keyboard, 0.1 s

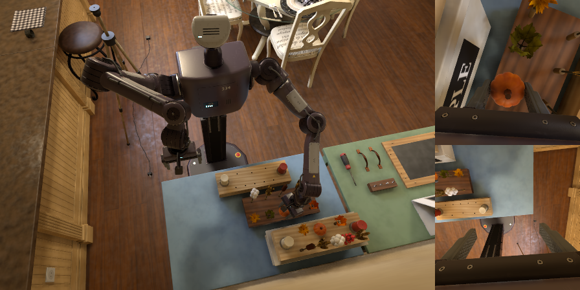R -151 910 391, 0 100 0, -98 0 -19, 110. L 313 1383 316, -23 97 -12, -45 1 90, 56. Base. Camera 1486, -2 89 46, 100 3 0

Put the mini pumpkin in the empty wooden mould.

L> a4 r22 s2 x6
